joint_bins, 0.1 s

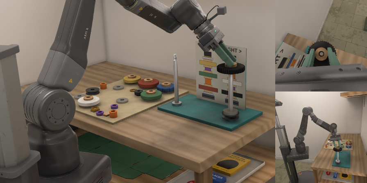R joints 26 35 85 -48 49 -89, 510 -414 218, 2 -65 -76, -100 -3 0, 36. Torso joints 471. Base. Camera -926 -705 617, 87 38 -32, 38 -92 -6

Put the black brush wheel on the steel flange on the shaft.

128 131 130 124 124 133 63 128 128 128 128
